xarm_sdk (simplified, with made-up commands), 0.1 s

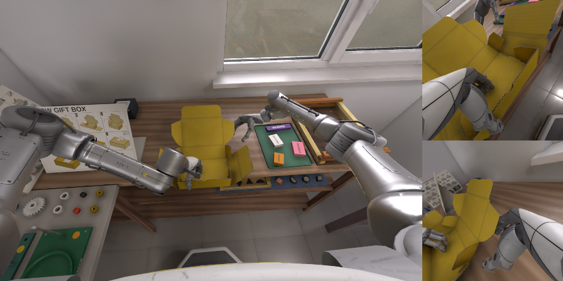R 657 -175 74, -58 58 -58, 80 56 -23, 67, tips 12 10 134, 25 93 135, 6 92 135, -11 93 131. L 458 40 29, -24 0 -97, -89 40 22, 77, tips 11 -5 134, 24 -99 136, 6 -97 134, -11 -100 131. Base. Camera 127 -6 702, 63 -5 -78, -8 -100 0
right.set_servo_cartesian([657.0, -175.5, 73.7, -158.2, -51.7, 107.7])
right.set_gripper_position(547)
right.move_thumb(11.9, 9.6, 133.9)
right.move_index(24.8, 92.6, 135.1)
right.move_middle(6.3, 92.3, 135.2)
right.move_ring(-11.1, 92.7, 131.2)
left.set_servo_cartesian([458.5, 39.6, 28.5, 167.1, -5.3, -112.9])
left.set_gripper_position(631)
left.move_thumb(11.1, -4.6, 133.9)
left.move_index(24.5, -98.9, 135.6)
left.move_middle(6.4, -96.7, 134.2)
left.move_ring(-11.5, -99.8, 131.2)
base.move(0.0, 0.0, 0.0)

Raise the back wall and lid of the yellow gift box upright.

right.set_servo_cartesian([633.8, -175.8, 80.0, -164.1, -54.5, 115.4])
right.set_gripper_position(595)
right.move_thumb(10.9, 5.6, 133.9)
right.move_index(24.8, 96.6, 135.1)
right.move_middle(6.3, 96.3, 135.2)
right.move_ring(-11.1, 96.7, 131.2)
left.set_servo_cartesian([458.8, 41.1, 15.4, 164.8, -5.8, -113.0])
left.set_gripper_position(708)
left.move_thumb(11.8, -8.1, 134.3)
left.move_index(25.5, -98.9, 134.6)
left.move_middle(8.5, -122.5, 133.6)
left.move_ring(-11.5, -99.6, 131.2)
